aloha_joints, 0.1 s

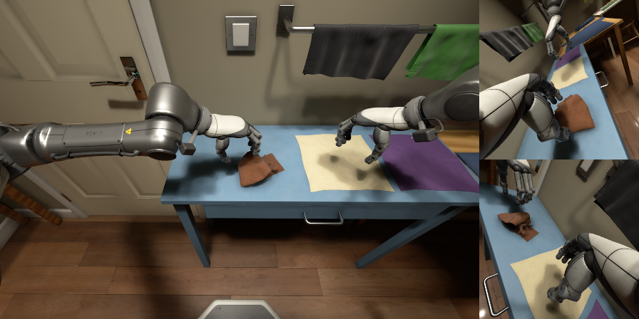R joints 34 89 -27 119 -91 57 -172, 504 -304 952, 1 0 -100, 84 54 0, 64, tips 12 11 134, 25 91 135, 6 92 136, -11 91 131. L joints 63 53 -64 134 58 -49 28, 512 -5 924, 7 -20 -98, -34 92 -21, 61, tips 12 -12 134, 25 -89 135, 7 -89 135, -11 -89 131. Torso joints 632. Base. Head 0 48. Camera 133 -1 1329, 67 0 -75, 0 -100 0
[1.095, 0.930, -1.114, 2.341, 1.017, -0.858, 0.494, 0.59, 0.012, -0.012, 0.134, 0.025, -0.089, 0.135, 0.007, -0.089, 0.135, -0.011, -0.089, 0.131, 0.601, 1.545, -0.473, 2.070, -1.591, 0.997, -3.005, 0.62, 0.012, 0.011, 0.134, 0.025, 0.091, 0.135, 0.006, 0.092, 0.136, -0.011, 0.091, 0.131, 0.632, 0.000, 0.000, 0.000, -0.001, 0.837]

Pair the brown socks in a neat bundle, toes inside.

[1.016, 0.909, -1.114, 2.333, 0.908, -0.823, 0.508, 0.58, 0.013, -0.013, 0.134, 0.025, -0.089, 0.135, 0.007, -0.090, 0.135, -0.011, -0.089, 0.131, 0.602, 1.544, -0.473, 2.070, -1.592, 0.998, -3.005, 0.62, 0.013, 0.011, 0.134, 0.025, 0.092, 0.135, 0.006, 0.092, 0.135, -0.011, 0.092, 0.131, 0.632, 0.000, 0.000, 0.000, -0.001, 0.836]
